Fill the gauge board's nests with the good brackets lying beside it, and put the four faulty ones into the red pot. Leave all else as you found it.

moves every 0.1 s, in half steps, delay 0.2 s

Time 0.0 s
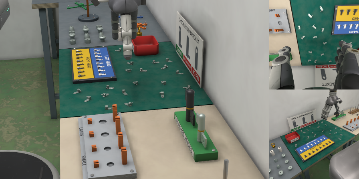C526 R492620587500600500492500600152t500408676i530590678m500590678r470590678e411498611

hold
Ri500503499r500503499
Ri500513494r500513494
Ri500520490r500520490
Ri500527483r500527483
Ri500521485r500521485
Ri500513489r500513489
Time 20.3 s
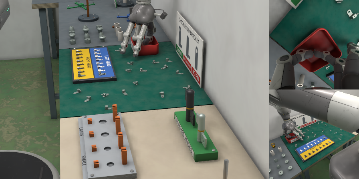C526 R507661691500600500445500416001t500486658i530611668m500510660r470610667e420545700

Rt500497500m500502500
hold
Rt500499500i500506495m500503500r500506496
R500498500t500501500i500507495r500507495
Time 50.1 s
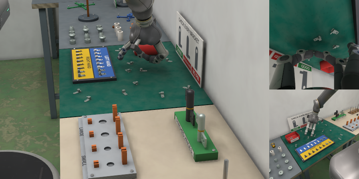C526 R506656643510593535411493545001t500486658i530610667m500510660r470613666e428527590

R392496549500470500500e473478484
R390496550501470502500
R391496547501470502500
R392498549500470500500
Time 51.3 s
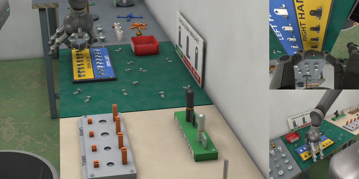C526 R440656673490593534401495484001t500486658i530610667m500510660r470613666e420513595

hold
R501506496
R500510494500498500500
R501514496
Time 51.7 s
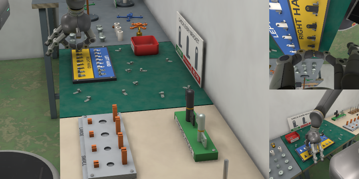C526 R439656673489593534402495483001t500486658i530610667m500510660r470613666e420513595

R501516497
R500514500
R500510500
R499508498
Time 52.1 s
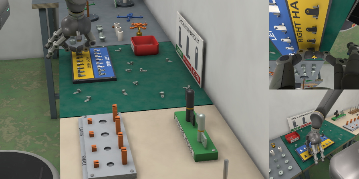C526 R439659672489593534402495482001t500486658i530610667m500510660r470613666e422515595

hold
R500502500
Rm500499500
Rt500501500
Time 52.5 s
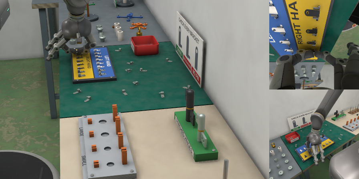C526 R439660672489593534402495483001t500486658i530610667m500510660r470613666e423516595

Rt500499500m500501500
Rt500497500m500502500
Rt500496500m500503500
Rt500497500
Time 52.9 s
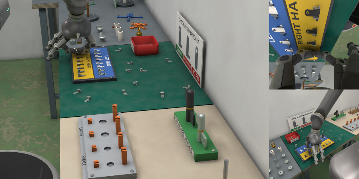C526 R439661672489593534402495483003t500485658i530610667m500511660r470613666e423516595

Rt500499500i500506496m500503500r500505496
Ri500510493r500508494
R500498500i500510493r500509493
R500488500i500508494r500506495
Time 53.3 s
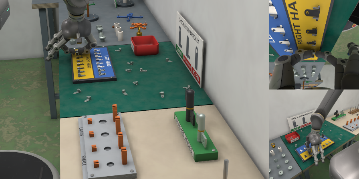C526 R439661672489593534402495482009t500483658i530616664m500515660r470618663e423516595

R504476499500502500500i500505496r500503497
R528472490496512501500r500502498
R559474480490526501500r500503497
R589486470482540502500i500501499
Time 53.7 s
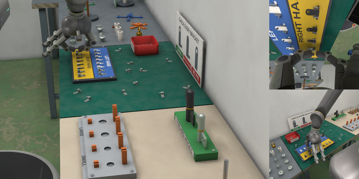C526 R442656671490594534401495487009t500483658i530623658m500515660r470622660e420513595

R611498465479550505500
R622506461477554508500
R623508458477556508500
R623508458478556510500
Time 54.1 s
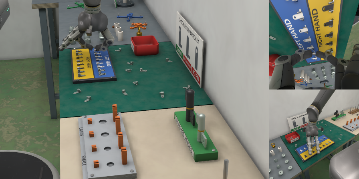C526 R465655663496598522403491523009t500483658i530624657m500515660r470622660e423512604

R620510461479554511500
R597514467483544512500
R570514476488532508500
R536508488492516503500
